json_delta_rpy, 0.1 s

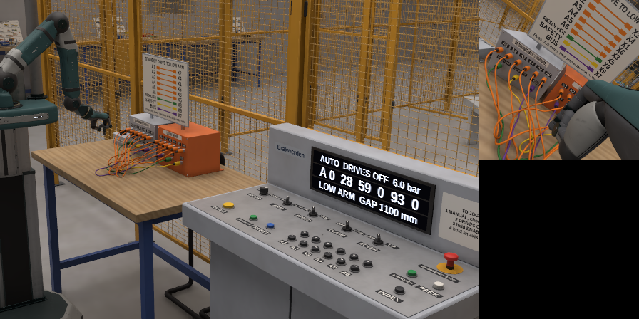R -14 463 1055, -13 25 -96, 3 97 25, 0, tips 21 44 80, 17 48 124, 6 44 74. Base. Camera 2863 -713 1824, -79 54 -28, 56 83 2

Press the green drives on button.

{"base": {"forward": -0.5, "left": 0.0, "turn_left": -1.3}}
